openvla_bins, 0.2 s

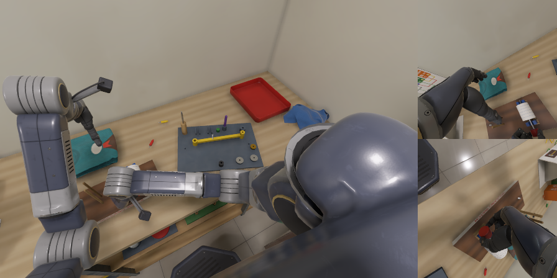R -257 193 678, 18 0 98, -75 65 14, 13, tips 15 27 124, 15 67 125, 7 45 63, -10 43 56, -22 42 51. L -337 -30 539, 0 60 80, 57 66 -49, 96, tips 15 12 123, 21 -106 124, 4 -106 125, -13 -107 122, -28 -104 102. Base. Camera 739, 0 -60 -80

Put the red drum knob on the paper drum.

131 133 125 128 128 128 0 128 128 128 128 128 128 128 128 128 128 128 128 128 128 128 128 128 128 128 128 128 255 128 128 128 128 128 128 128 128 128 128 128 128 128 128 128 128 128 128
